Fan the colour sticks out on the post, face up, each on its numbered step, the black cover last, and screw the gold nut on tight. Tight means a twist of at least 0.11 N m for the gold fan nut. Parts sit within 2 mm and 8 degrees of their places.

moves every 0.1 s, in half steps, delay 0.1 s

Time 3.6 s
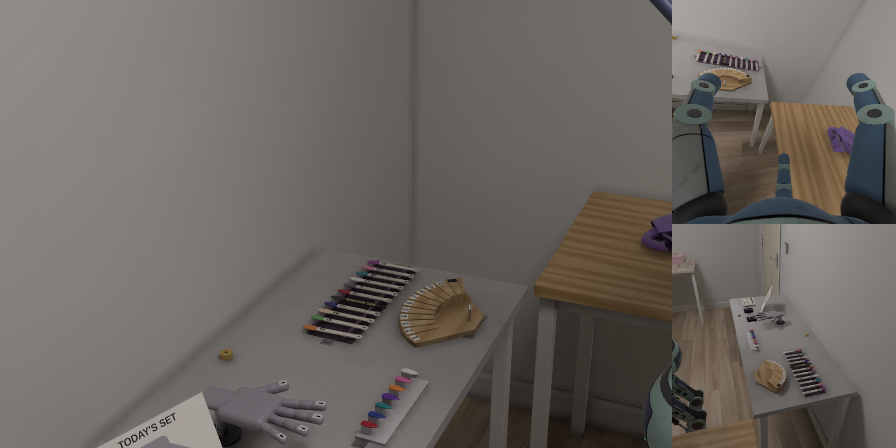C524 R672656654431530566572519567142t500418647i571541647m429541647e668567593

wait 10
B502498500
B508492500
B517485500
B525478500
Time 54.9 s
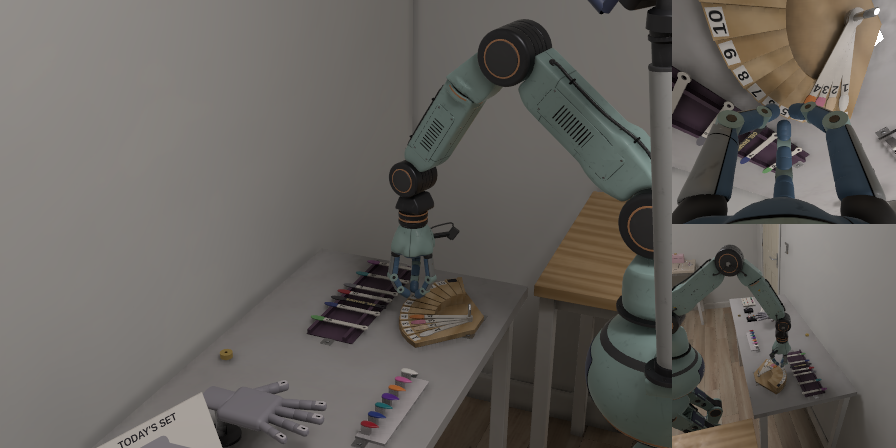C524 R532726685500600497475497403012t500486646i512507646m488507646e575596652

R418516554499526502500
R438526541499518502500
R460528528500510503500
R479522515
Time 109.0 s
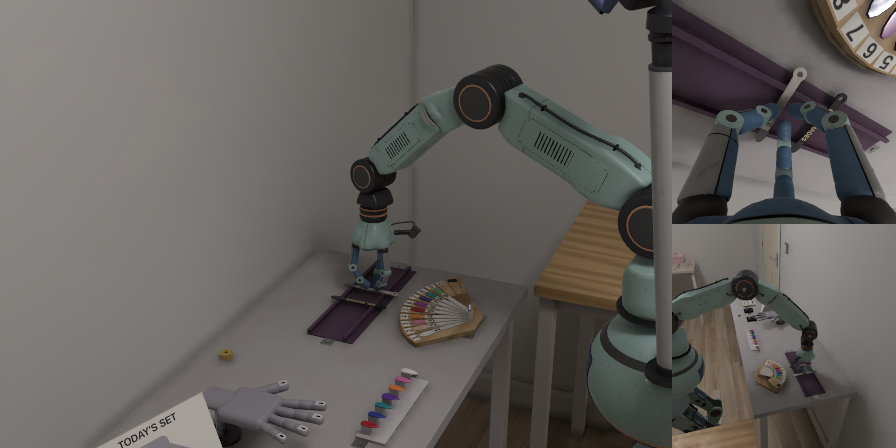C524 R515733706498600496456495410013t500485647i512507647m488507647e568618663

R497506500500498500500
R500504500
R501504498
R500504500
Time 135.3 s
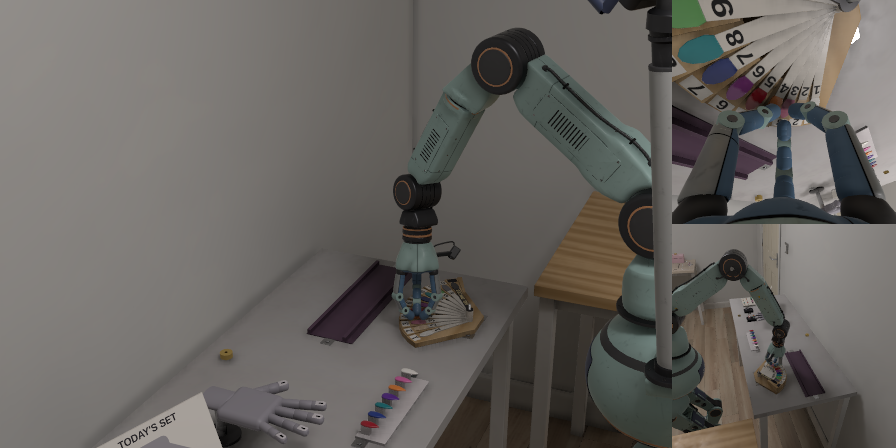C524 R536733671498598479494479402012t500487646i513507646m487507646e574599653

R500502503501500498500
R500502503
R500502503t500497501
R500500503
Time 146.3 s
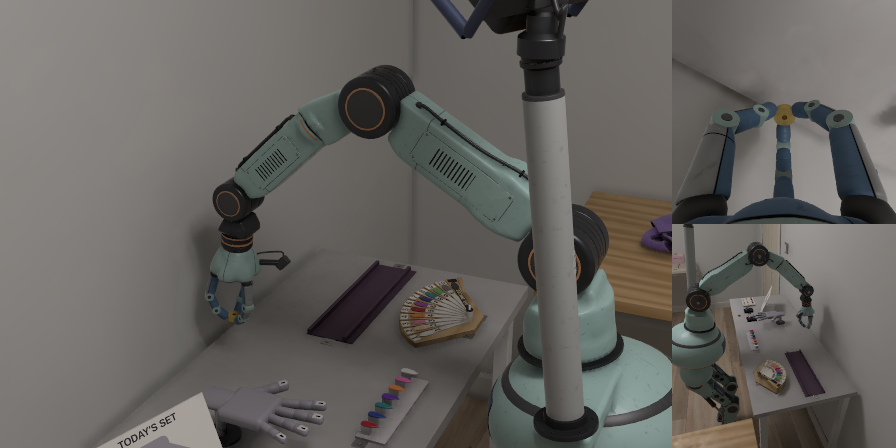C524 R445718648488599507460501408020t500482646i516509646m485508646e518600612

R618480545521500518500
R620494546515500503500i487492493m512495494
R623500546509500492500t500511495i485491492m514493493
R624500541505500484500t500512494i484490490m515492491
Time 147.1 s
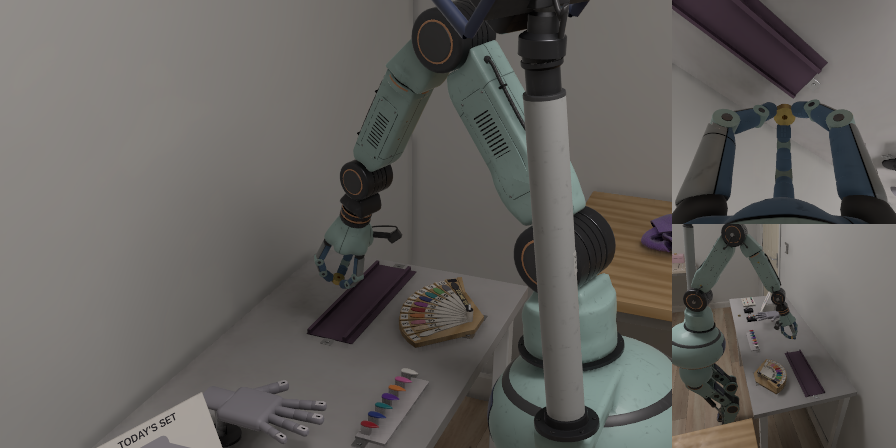C524 R499708666478594527462517409019t500482646i516509646m486508646e546578613

R632502513493500480500
R632502510485500479500
R629504510477500481500
R626510511470500480500
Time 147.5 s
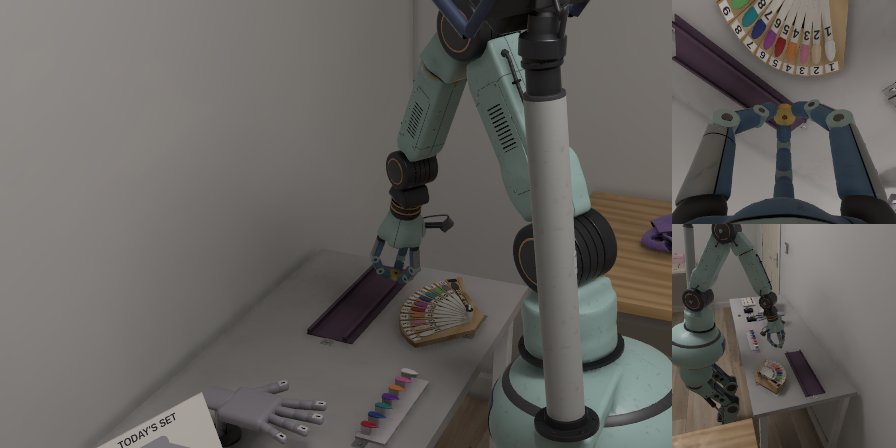C524 R528708669490597522465517408019t500482646i516509646m486508646e556574614

R613522511471498486500
R598532512478498493500
R577538510485500497500
R556536509
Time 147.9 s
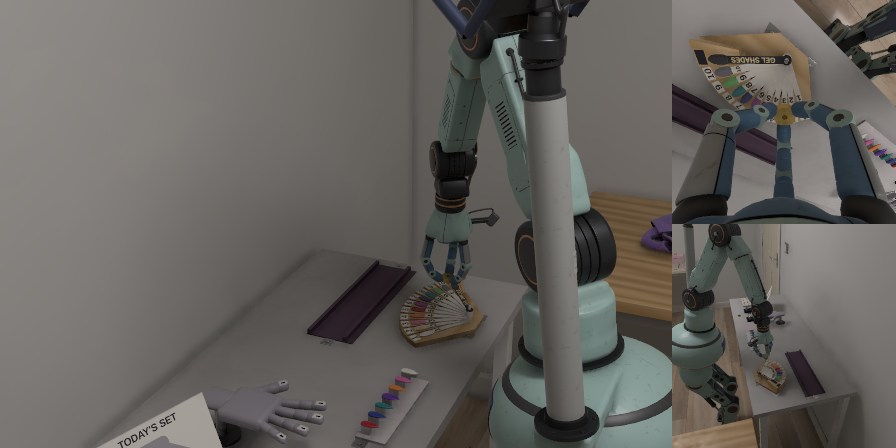C524 R551712671499600504467504406019t500482646i516509646m486508646e563576623

R535528506
R519518504t500508496i488493493m511497495
R508508503
hold
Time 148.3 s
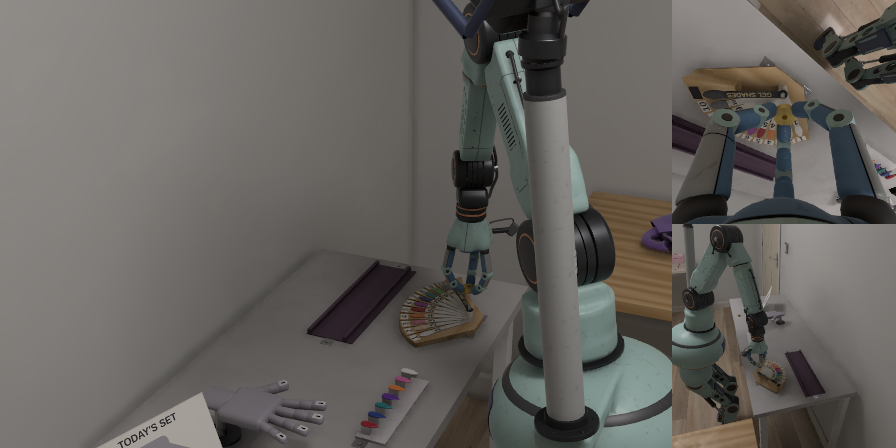C524 R562718672500600500466500406019t500482646i516509646m486508646e565580630

hold
hold
hold
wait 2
R500506500
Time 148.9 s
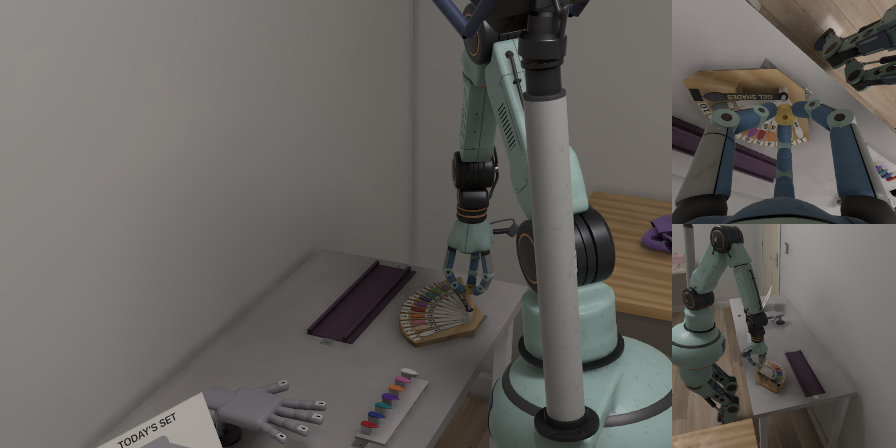C524 R563719673500600500466500406020t500482646i517509646m486509646e565580630

R502514501
R502522501
R500524503
R500518503
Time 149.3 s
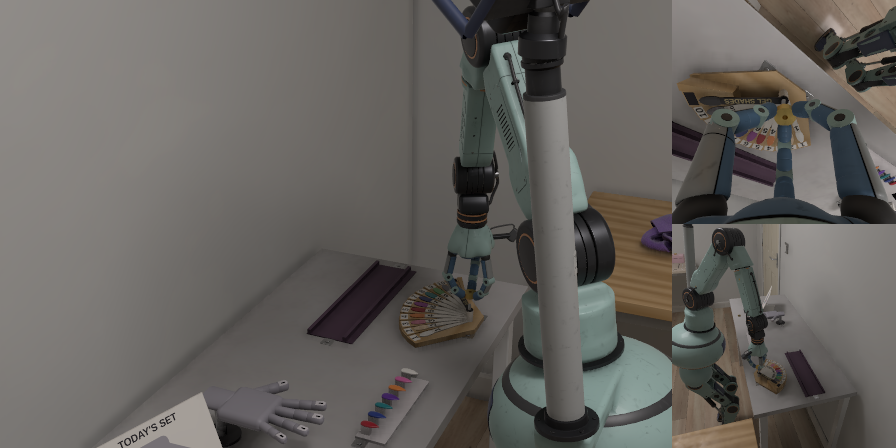C524 R563723673500600500466500406020t500482646i517509646m486509646e565582632

R500512500
hold
Ri487493494m510495495
hold
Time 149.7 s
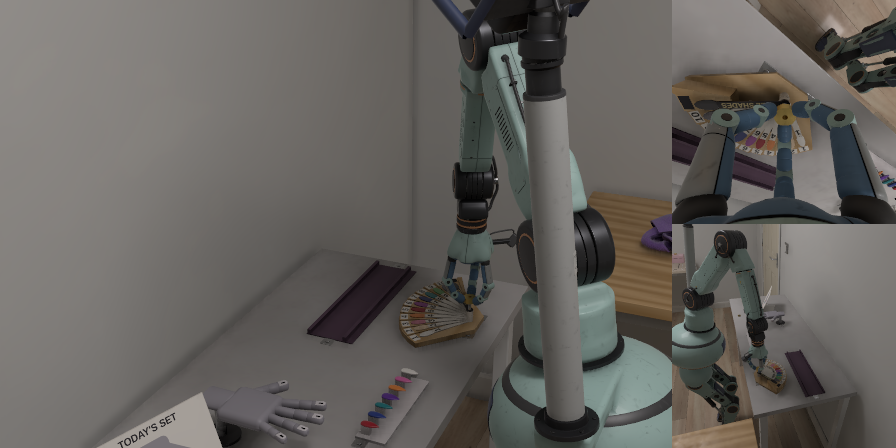C524 R563725673500600500466500406020t500482646i517509646m486509646e564584635

hold
R500502500
R500506500
R500508500
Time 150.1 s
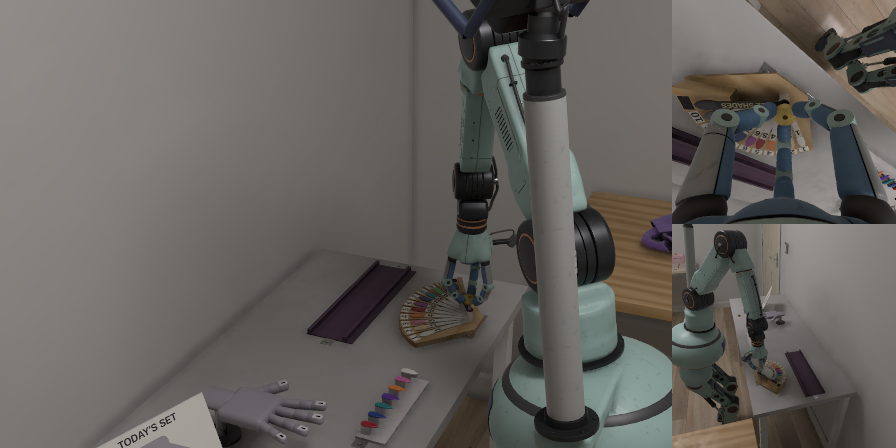C524 R563725673500600500466500406020t500483646i516510646m486509646e564584635

R500508500
R500508500
R500506500
R500504500
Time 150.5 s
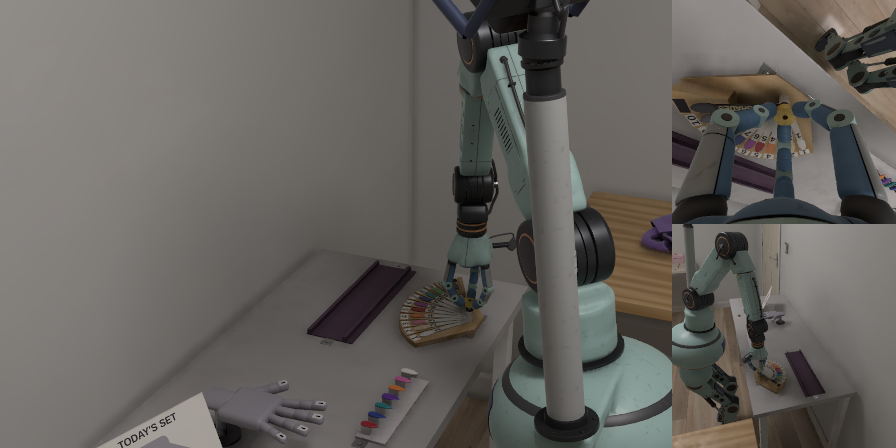C524 R563727673500600500466500406020t500482646i516510646m486508646e564585636

R500504500
R500500500i486492493m511495495
Rt501508497m510496495
Rt501508497
Rt501508497
Rt501508496
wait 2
R500498500500512500500
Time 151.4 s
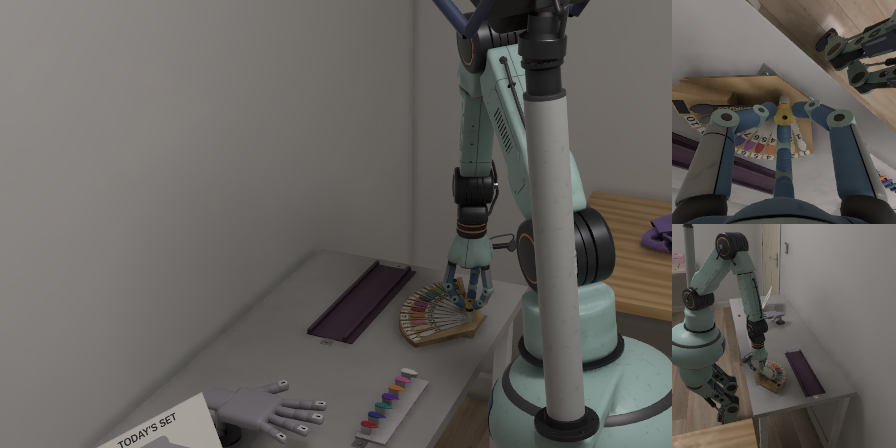C524 R563727673500600500466500406020t500482646i516509646m485508646e564586636

R500498500500532500500
R500500500500562500500m511495495
R500500500500590500500t501510496i484492492m513494494
R500498500500606500500t501512495i483491491m515493492
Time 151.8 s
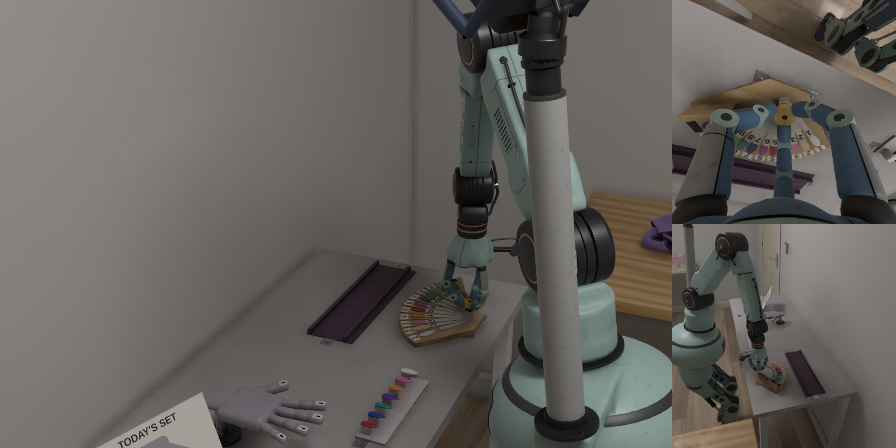C524 R563728673500600500444500417020t500482646i516509646m485509646e564586636

R500498500500610500500t501513494i482490490m516493491
R500500500498610499500t501513494
R498500499498610499500t501513494
R498498499500610500500t501513494
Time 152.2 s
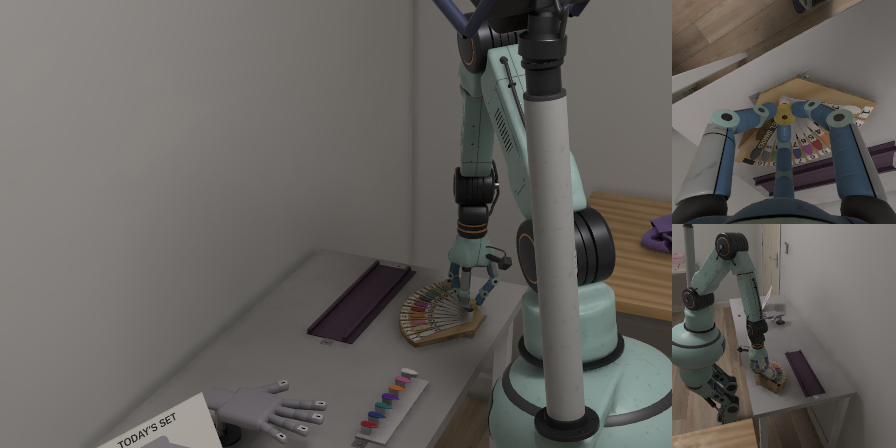C524 R563728673500600500400500495019t500482646i516509646m486508646e564586637

R498498499500610500500
R498498499500612500500
R497498500501610498500
R497498500498610499500
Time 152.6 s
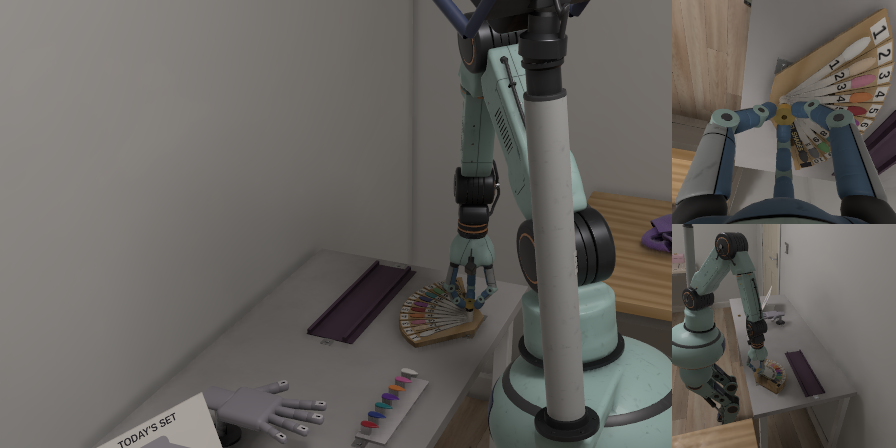C524 R564728673500600500429500571019t500482646i516509646m485508646e564586636

R497498500500610500500
R497498500500610500500
R497498500500610500500
R499498502501610498500
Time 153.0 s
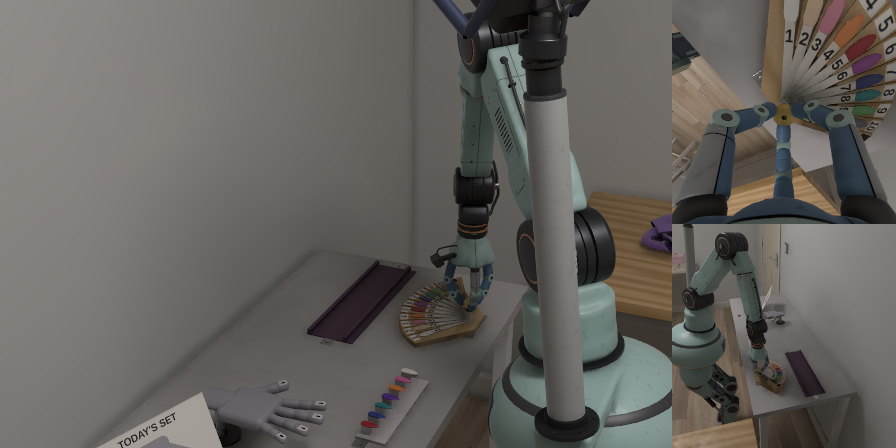C524 R563728673500600500504500600019t500482646i515509646m485508646e564586636

R498498503501612498500
R498498503500612500500
R499498502500610500500
R499498502501610498500
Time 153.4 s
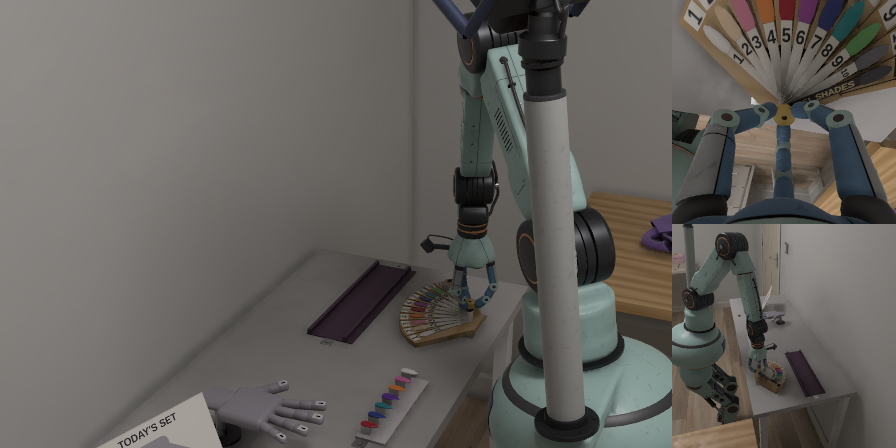C524 R563728673500600500577500564019t500482646i515509646m485508646e564586637

R499498502501610498500
R499498502500612500500
R500498503500610500500
R500498503501612498500
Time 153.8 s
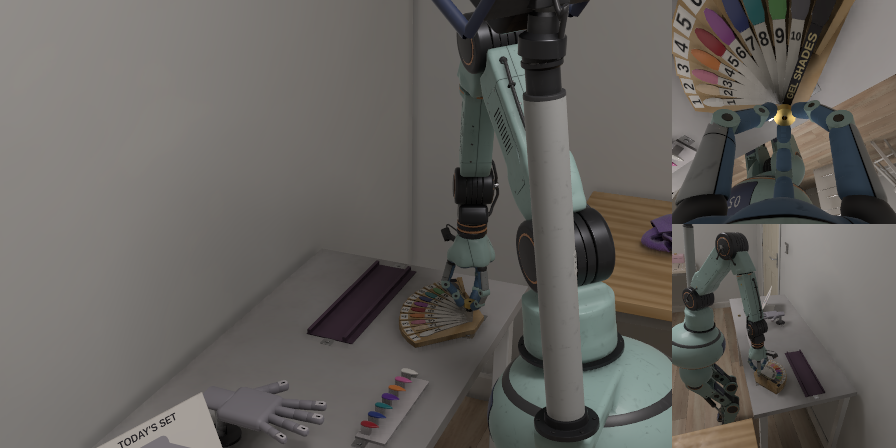C524 R563728673500600500600500496019t500483646i515509646m485508646e564586637

R499498502501610498500
R499498502500610500500
R502498501500610500500t501511495i485490491m515493492
R500498500500590500500t500505498i493495497m507497497
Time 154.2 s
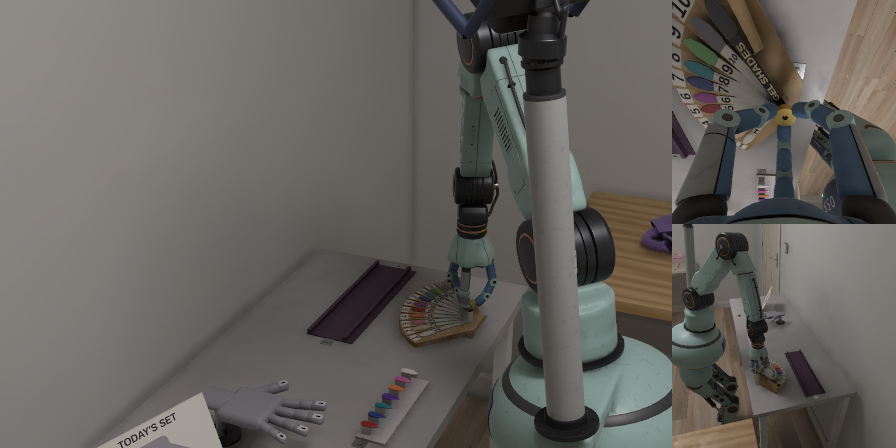C524 R563728673500600500556500417019t500483646i515510646m485509646e564586637

R500498500500564500500t500499500i501500500m499500500
R500498500498534499500t500497500i502501500m497501500
R500500500498512499500t500496500i502502500m497501500
R500500500
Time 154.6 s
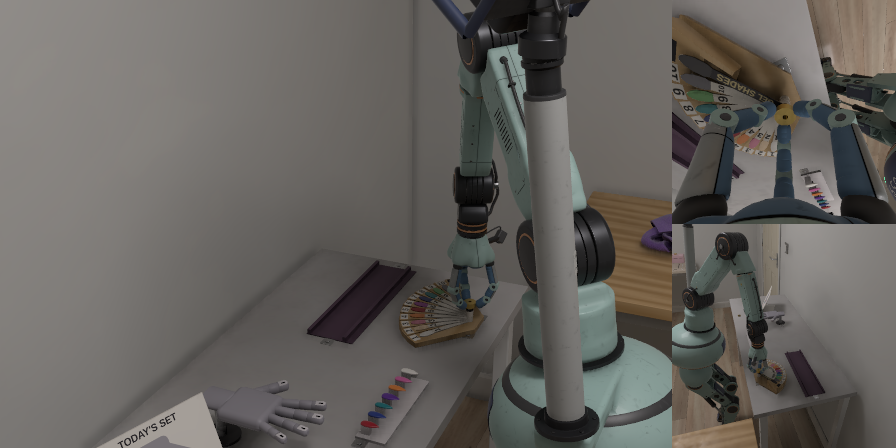C524 R563727673500600500518500402024t500480646i518511647m483510646e564586636

hold
Ri501500500m498501500
Rt500499500i501500500
Ri501500500
R500500500500490500500
R500500500500476500500t500499500i501500500
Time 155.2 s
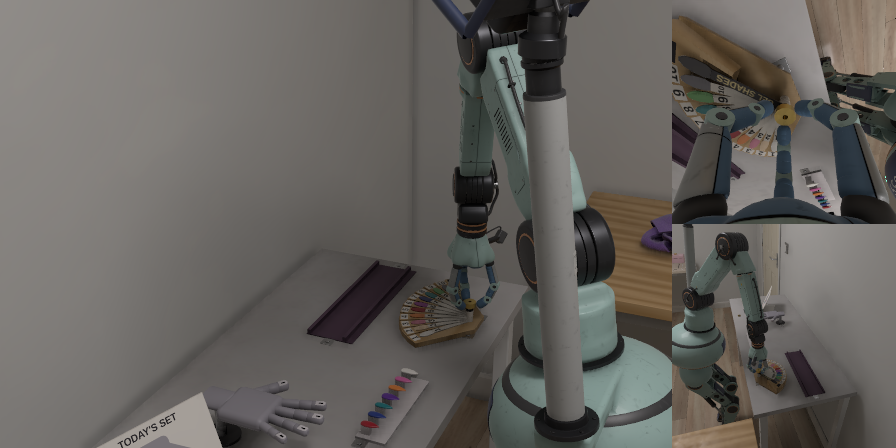C524 R563727673500600500518500402029t500477646i520512647m480511646e564586636

R500500500502446501500
R500500500502412501500
R500500500500394500500
R500500500500390500500
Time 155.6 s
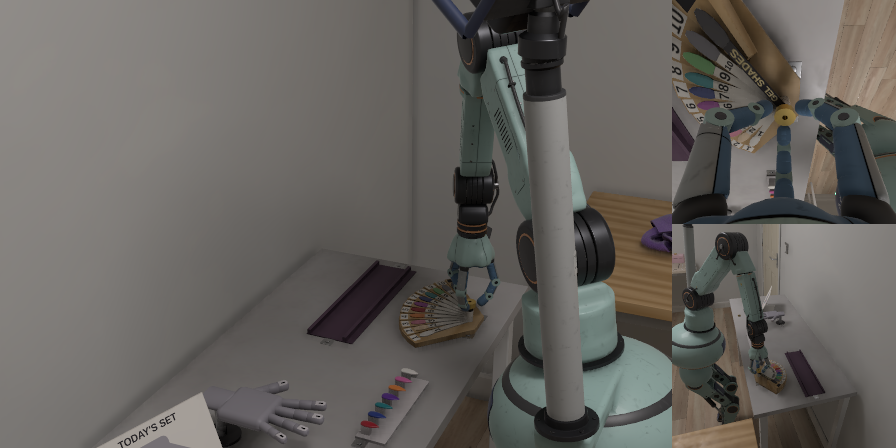C524 R563727673500600500563500422030t500477646i520512647m480511646e564585636

R500500500500390500500
R500500500499390502500
R500500500499392502500
R500500500502392501500
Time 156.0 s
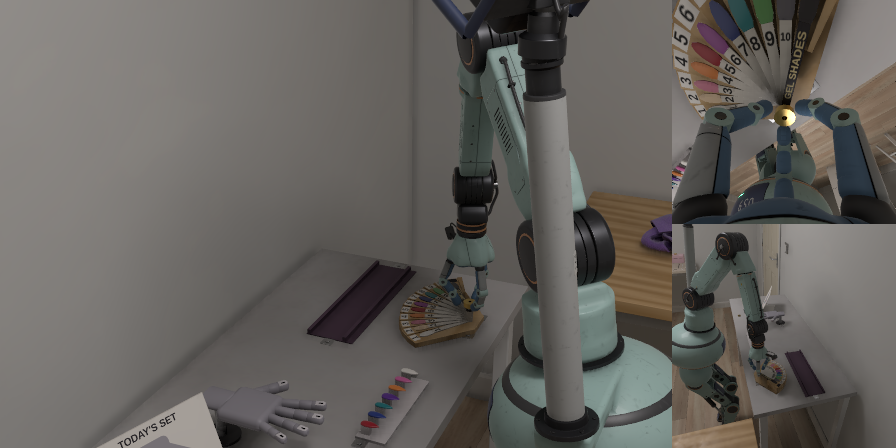C524 R563727673500600500600500494030t500477646i520512647m480511646e564586636

R500500500502390501500
R500500500500390500500
R500500500499390502500
R500500500499390502500
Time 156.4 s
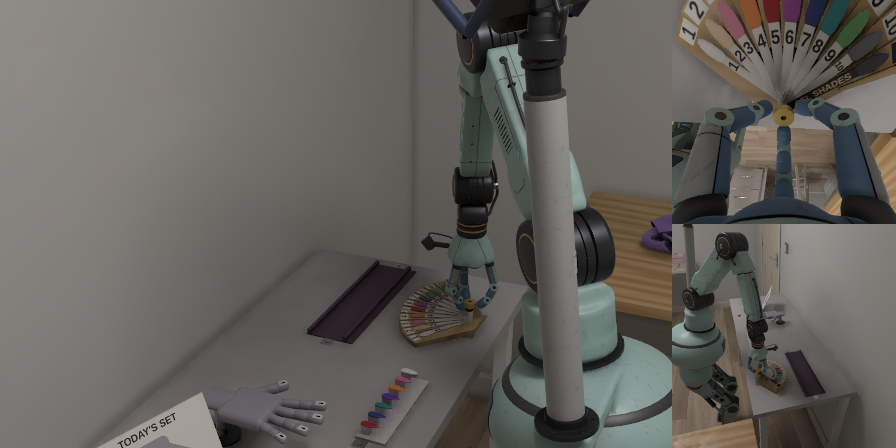C524 R563727673500600500571500570030t500477646i520512647m480511646e564585636

R500500500500392500500
R500500500500390500500
R500500500500390500500
R500500500500390500500
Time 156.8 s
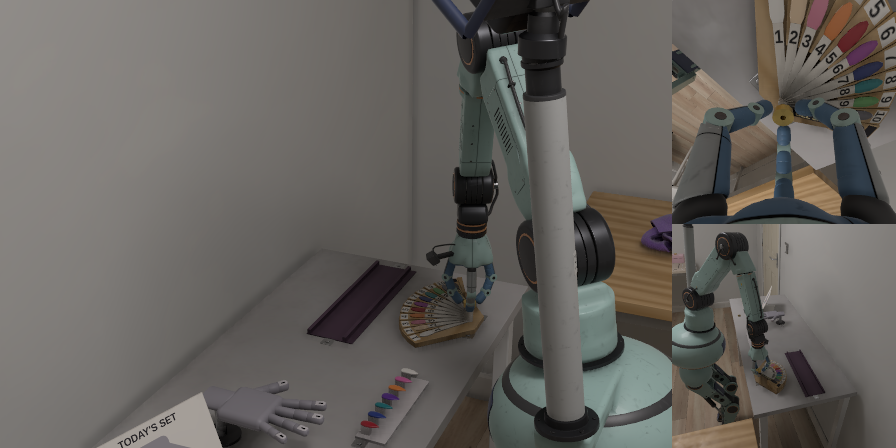C524 R563727673500600500496500600030t500477646i520512647m480511646e564586636

R500500500499392502500
R500500500499392502500
R500500500500390500500
R500500500500390500500
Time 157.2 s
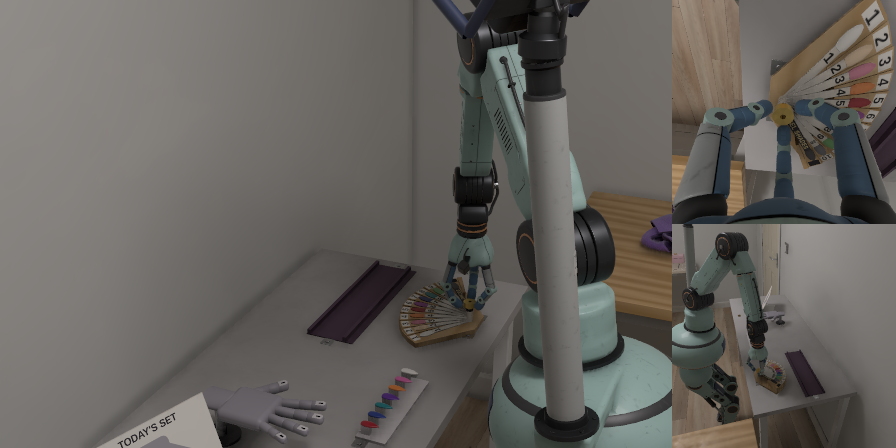C524 R563727673500600500424500565030t500477646i520512647m480511646e564586636

R500500500500390500500
R500500500500390503500
R500500500499390502500
R500500500500392500500
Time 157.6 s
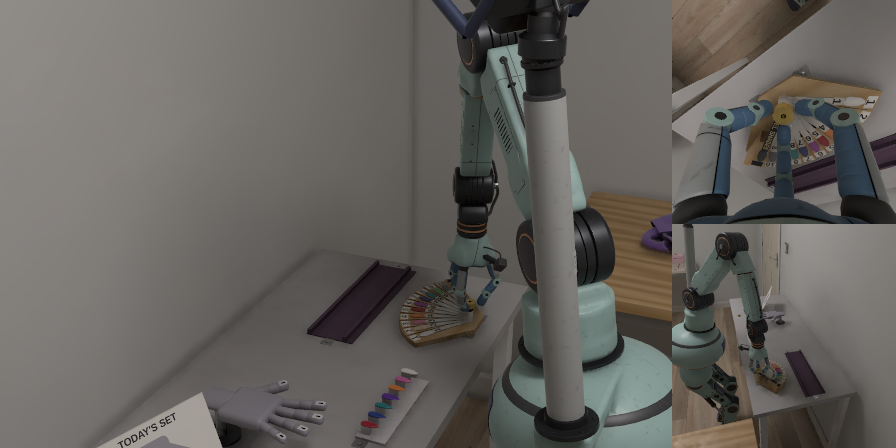C524 R563727673500600500400500497030t500477646i520512647m480511646e564586636

R500500500502390501500
R500500500502390501500
R500500500500412500500
R500500500500444500500t500502500i498499500m501499500
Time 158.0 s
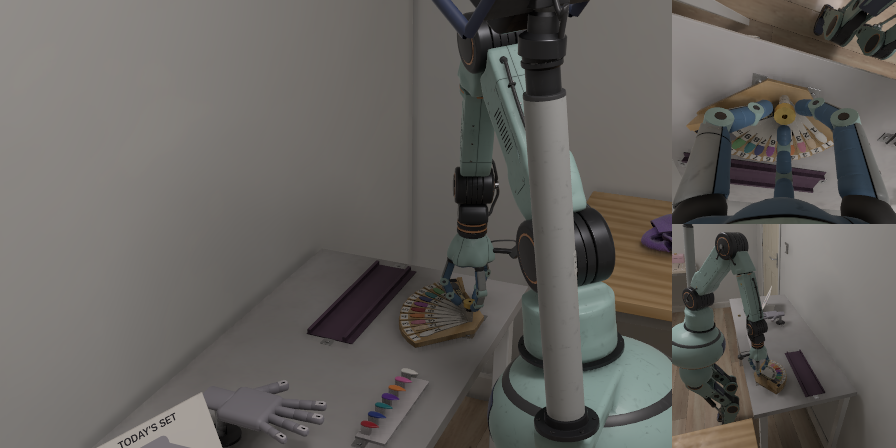C524 R563727673500600500440500420030t500477646i520512647m480511646e564585636

R500500500500462500500t500504500i495497500m504498500
R501502498500468500500t500504500
R501502498500478500500t500504500i495497500m504498500
Rt500504500i500500499m504498500
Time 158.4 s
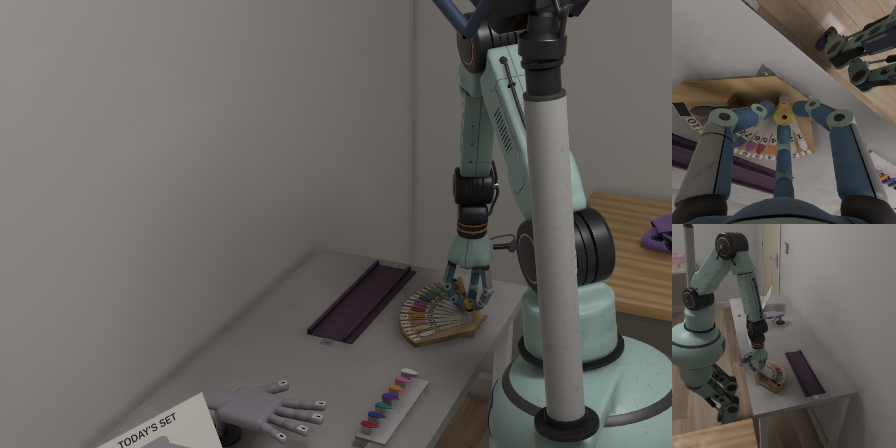C524 R563728673500600500466500406023t500480646i517510647m483510646e564586636

Rt500501499i497498498m502499499
Rt500506497i490494495m509495495
Rt500509496i485491493m513493493
Ri487492493
hold
R502500501500514500500t500509496
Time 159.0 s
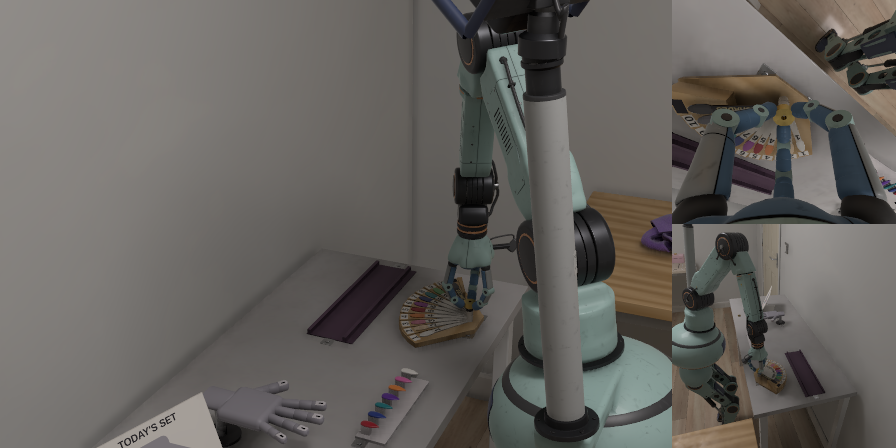C524 R563728673500600500468500405020t500482646i515509646m484509646e564586637

R502500501500534500500i487492493m513494493
R500500500500564500500i486492493m514493493
R500500500500592500500t500511495i484491492m516492492
R500500500500606500500t500512494i483490490m517491490
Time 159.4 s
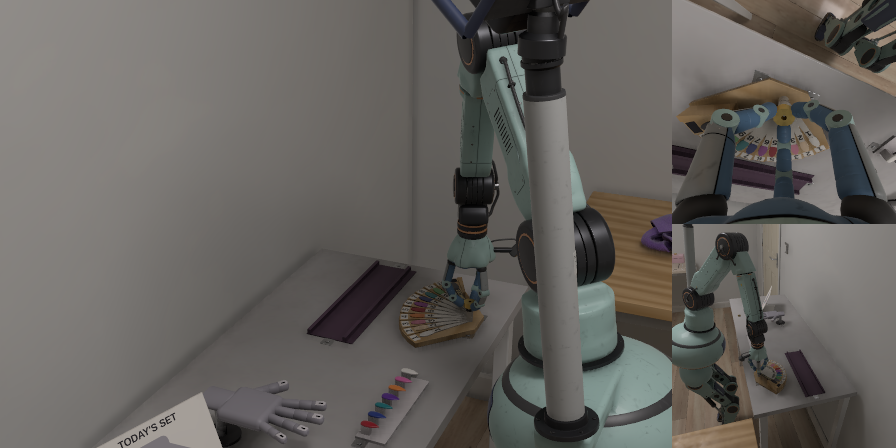C524 R563728673500600500436500423020t500482646i515509646m484509646e564586637

R500500500498608499500
R500500500498610499500i482490490
R500500500501610498500m516491491
R501500498501610498500
